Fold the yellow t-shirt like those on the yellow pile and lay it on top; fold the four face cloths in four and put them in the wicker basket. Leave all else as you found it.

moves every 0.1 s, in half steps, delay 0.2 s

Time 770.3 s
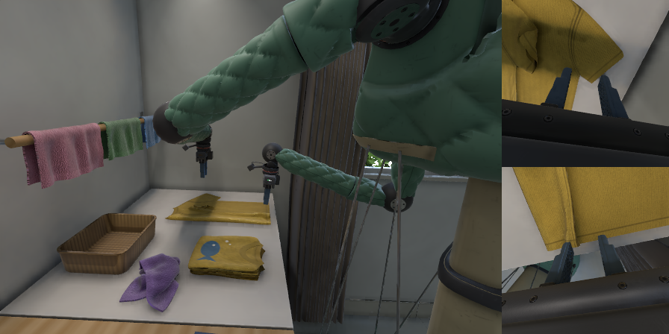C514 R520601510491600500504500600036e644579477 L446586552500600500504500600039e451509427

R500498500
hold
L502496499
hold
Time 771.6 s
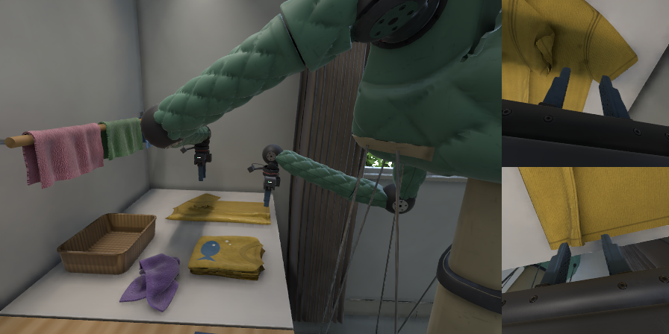C514 R521602506492600500504500600044e645579474 L445588540500600500504500600042e445512413

R505516488 L500534439
R505518493 L501538445
R505518497 L501540454500500500503
R504518500502500499500 L502540465
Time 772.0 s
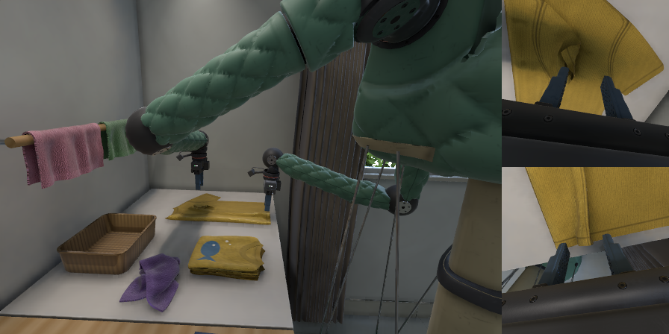C514 R522605503493600500504500600048e645579472 L445594528500600500504500600047e443513404

R503518501 L501544470
R502518499500500500500 L501544479
R502518499 L503548483
R502516499 L504546489
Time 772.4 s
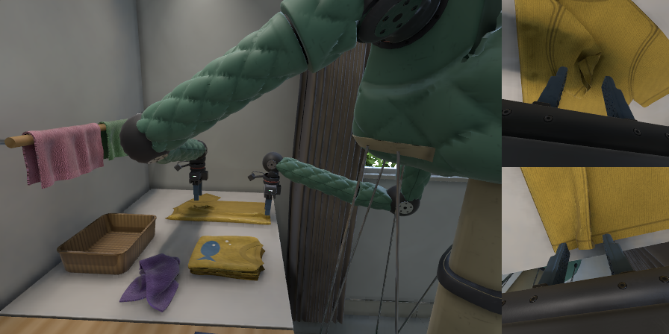C514 R522610503493600501504500600048e646580472 L444604520500600500504500600050e444517396

R503512501 L502536495e512512519
R503508505 L503522505
R504502512 L503506514
R504498516 L502498521
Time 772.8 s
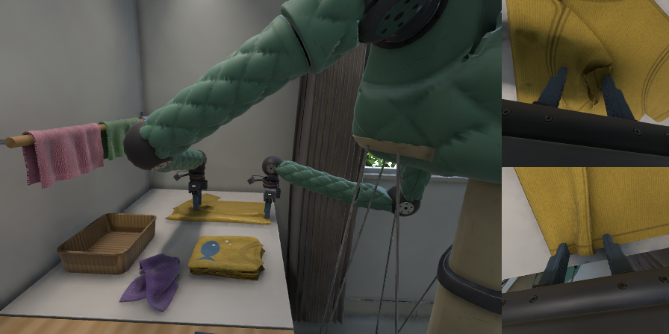C514 R522613503493600500504500600048e647580471 L444613518500600500504500600050e445520396

R503498519 L502496526
R504498521 L502496530
R503498523 L501496533
R504496525 L502496535
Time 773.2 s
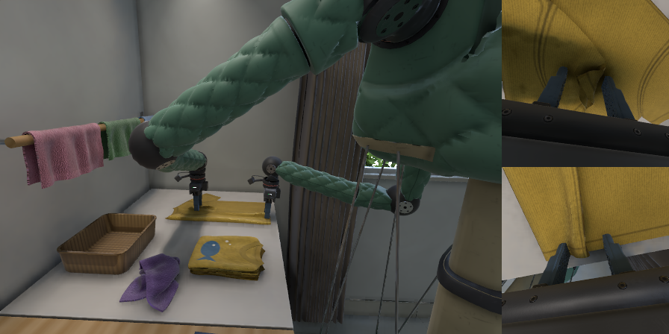C514 R522614506493600500504500600048e647579473 L444614522500600500504500600050e447520401

R504496525 L502496535
R503498523 L501498533
R503498523 L503498532
R505498522 L502498530
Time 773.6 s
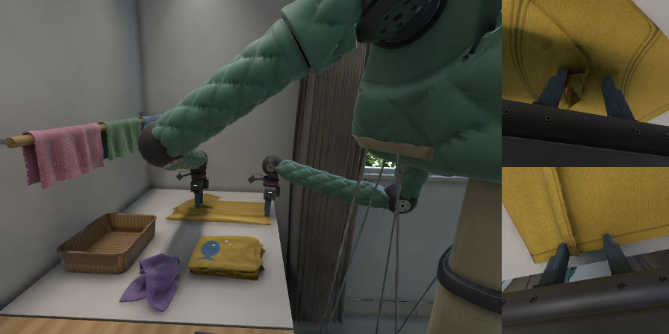C514 R522614511493600500504500600048e646579476 L444614529500600500504500600050e449521408

R504498521 L503496528
R504498516 L503496523
R503496514500500500497 L501492520498500501494
R502484513 L505478518
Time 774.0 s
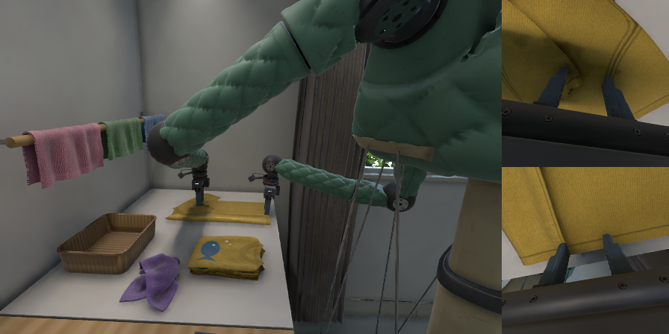C514 R522614516493600500504500600048e646578478 L444615536500600500504500600050e452521415

R500470513500500500490 L509462518500500500486
R499462521 L512452523e501482529
R500462527500500500493 L513448529500500500494e504480538
R501464533 L512446541e511480548
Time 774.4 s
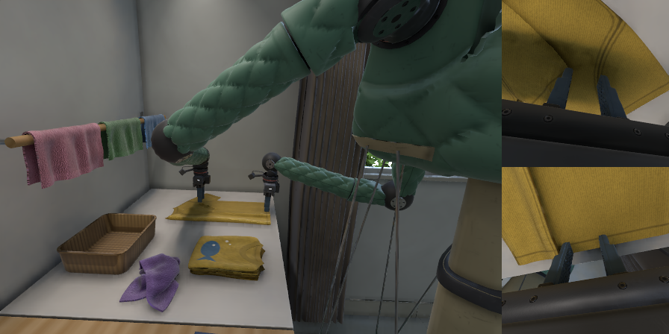C514 R522611518493600500504500600038e645578480 L444611539500600500504500600036e452520418

R502468539500500500495 L511452544500500500496e516482553
R502476539 L511460544
R502482535 L507468539
R503490519 L505482522
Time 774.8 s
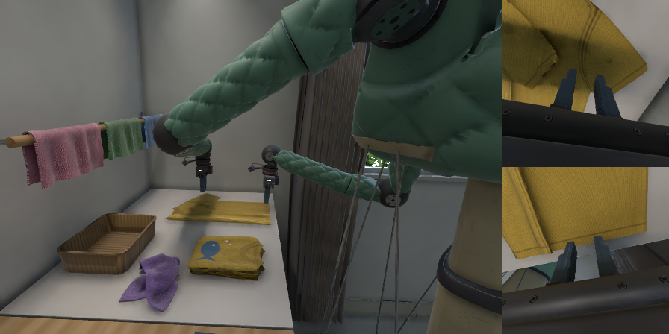C514 R522605525493600500504500600026e643576485 L446602547500600500504500600026e452516424

hold
hold
hold
hold
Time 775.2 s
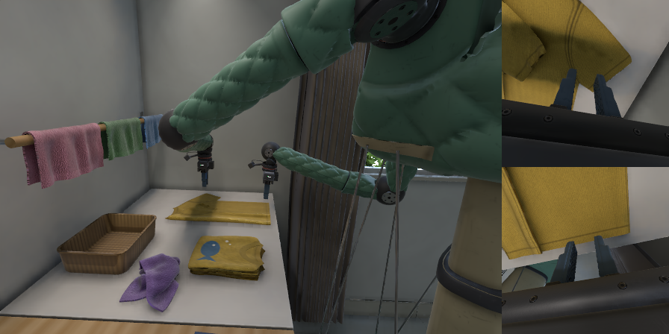C514 R522603530493600500504500600026e642575488 L447598553500600500504500600026e454514428

hold
R504498503 L505496502
hold
hold
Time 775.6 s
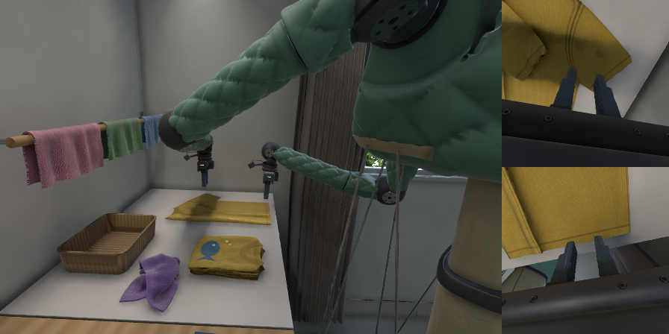C514 R522603530494600500504500600026e642575488 L447598552500600500504500600026e454514429

hold
R505500513 L503500514
R506504529 L502506530
R505508540499500498500 L504514543
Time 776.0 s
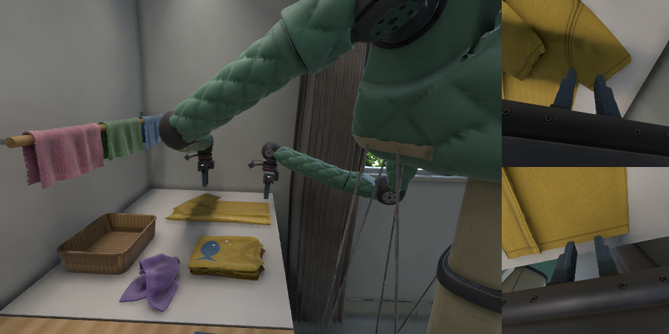C514 R522603531494600500504500600026e642575488 L447598553500600500504500600026e454514430

R503512541500500496500 L503520546
R503516541 L502526544
R503520537501500497500 L502530539
R504526529500500496500 L502534530
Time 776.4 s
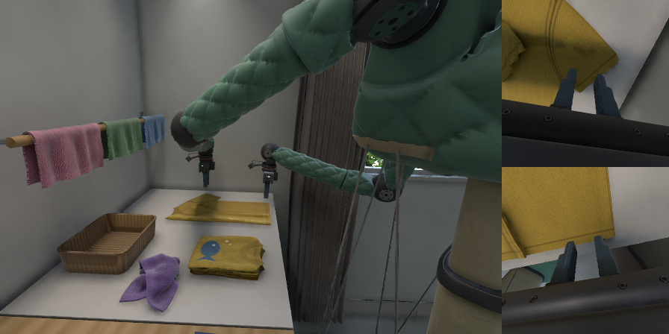C514 R522606539496600500504500600026e641573493 L447602563501600500504500600026e462514440

R503526519 L502534521
R502528513 L502536513
R501530506 L502536508
R502528504 L502536504
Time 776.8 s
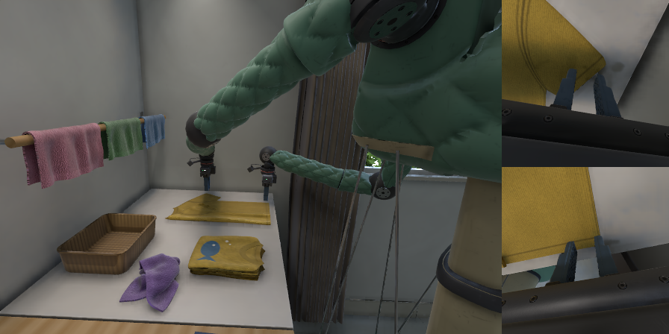C514 R523612544498600500504500600026e640573495 L447610568501600500504500600026e469516449

R503524501 L501528502
R502514499 L501516497
hold
hold
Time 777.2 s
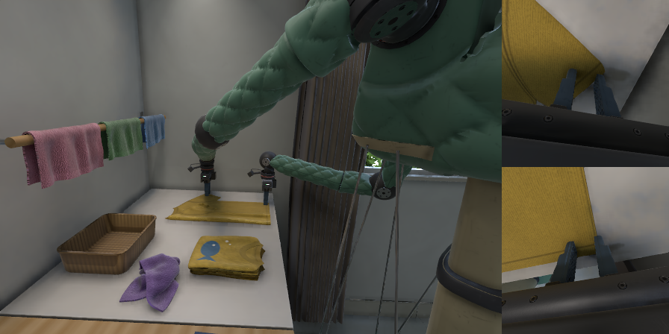C514 R523617545498600500504500600026e640573495 L447617569500600500504500600026e474517453

hold
R501502497499500498496 L503498496500500500496
R500502496499500498490 L502498495500500500490
R501500493502500499500 L503498492
